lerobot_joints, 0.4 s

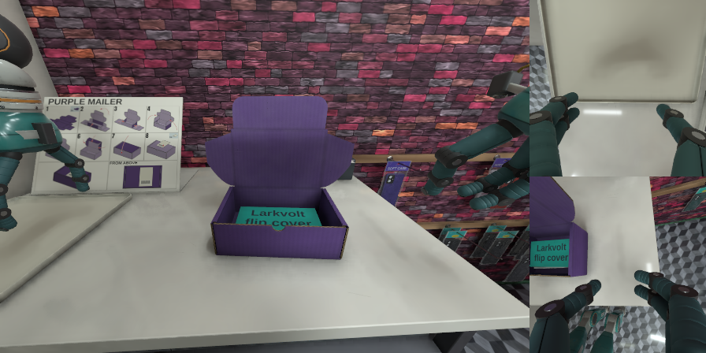R joints 63 84 -54 127 -100 66 -32, 432 -242 140, 33 22 -92, 8 -98 -20, 46, tips 0 -32 145, 12 31 146, -12 31 147. L joints 78 82 -78 98 -88 80 37, 446 405 94, -5 9 -99, 100 7 -4, 109, tips 0 64 146, 12 -62 147, -12 -62 147. Torso joints 480. Base. Camera 200 6 251, 92 6 -39, 7 -100 0
{"right_j1.pos": 63.1, "right_j2.pos": 83.7, "right_j3.pos": -53.5, "right_j4.pos": 126.6, "right_j5.pos": -100.0, "right_j6.pos": 65.5, "right_j7.pos": -31.9, "right_grip.pos": 36, "right_thumb_x.pos": 0.0, "right_thumb_y.pos": -31.9, "right_thumb_z.pos": 145.4, "right_index_x.pos": 11.5, "right_index_y.pos": 30.7, "right_index_z.pos": 146.4, "right_middle_x.pos": -11.5, "right_middle_y.pos": 30.9, "right_middle_z.pos": 146.8, "left_j1.pos": 78.3, "left_j2.pos": 82.2, "left_j3.pos": -78.0, "left_j4.pos": 97.6, "left_j5.pos": -87.8, "left_j6.pos": 80.4, "left_j7.pos": 36.8, "left_grip.pos": 86, "left_thumb_x.pos": 0.0, "left_thumb_y.pos": 63.7, "left_thumb_z.pos": 145.6, "left_index_x.pos": 11.5, "left_index_y.pos": -62.5, "left_index_z.pos": 146.9, "left_middle_x.pos": -11.5, "left_middle_y.pos": -62.2, "left_middle_z.pos": 146.6, "t1.pos": 480.0, "forward.pos": 0.0, "left.pos": 0.0, "turn_left.pos": 0.0}

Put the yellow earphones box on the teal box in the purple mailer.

{"right_j1.pos": 63.1, "right_j2.pos": 83.6, "right_j3.pos": -53.5, "right_j4.pos": 126.6, "right_j5.pos": -100.0, "right_j6.pos": 65.6, "right_j7.pos": -31.9, "right_grip.pos": 37, "right_thumb_x.pos": 0.0, "right_thumb_y.pos": -32.3, "right_thumb_z.pos": 145.0, "right_index_x.pos": 11.5, "right_index_y.pos": 31.1, "right_index_z.pos": 146.4, "right_middle_x.pos": -11.5, "right_middle_y.pos": 31.3, "right_middle_z.pos": 146.1, "left_j1.pos": 73.5, "left_j2.pos": 86.8, "left_j3.pos": -77.5, "left_j4.pos": 86.8, "left_j5.pos": -87.2, "left_j6.pos": 76.8, "left_j7.pos": 21.9, "left_grip.pos": 87, "left_thumb_x.pos": 0.0, "left_thumb_y.pos": 63.6, "left_thumb_z.pos": 145.9, "left_index_x.pos": 11.5, "left_index_y.pos": -62.6, "left_index_z.pos": 146.8, "left_middle_x.pos": -11.5, "left_middle_y.pos": -62.6, "left_middle_z.pos": 146.5, "t1.pos": 480.0, "forward.pos": 0.0, "left.pos": 0.0, "turn_left.pos": 0.0}
